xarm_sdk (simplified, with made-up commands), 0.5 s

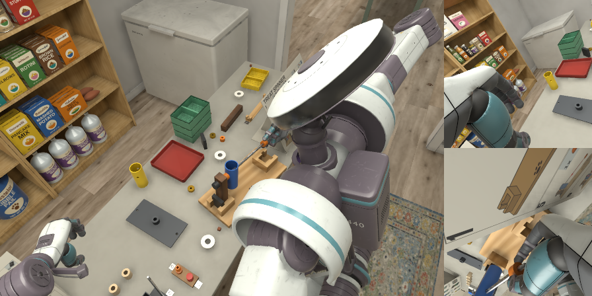R 331 -300 966, 18 98 3, 1 3 -100, 13, tips 21 33 153, 24 76 155, 9 55 79. L 532 435 1151, 15 -15 -98, -77 60 -22, 47, tips 21 -24 153, 33 -91 155, 9 -92 155. Base. Camera -5 470 1907, 39 -52 -76, -84 -54 -6
right.set_servo_cartesian([330.9, -300.5, 965.9, -88.3, -0.1, -10.6])
right.set_gripper_position(90)
right.move_thumb(21.3, 32.6, 152.8)
right.move_index(23.6, 76.2, 155.5)
right.move_middle(8.9, 55.1, 78.9)
left.set_servo_cartesian([531.7, 435.2, 1151.5, -167.6, -1.5, -128.3])
left.set_gripper_position(333)
left.move_thumb(21.1, -24.3, 153.0)
left.move_index(33.3, -90.9, 154.7)
left.move_middle(9.1, -91.8, 154.8)
base.move(0.0, 0.0, 0.0)

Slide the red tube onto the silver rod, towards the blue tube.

right.set_servo_cartesian([326.5, -323.4, 966.4, -88.3, -0.1, -10.9])
right.set_gripper_position(256)
right.move_thumb(21.2, 16.2, 153.0)
right.move_index(21.2, 95.3, 154.7)
right.move_middle(8.9, 53.6, 90.1)
left.set_servo_cartesian([531.7, 435.3, 1151.4, -167.6, -1.5, -128.3])
left.set_gripper_position(335)
left.move_thumb(21.0, -24.4, 153.0)
left.move_middle(9.1, -91.7, 154.7)
base.move(0.1, 0.1, 0.0)
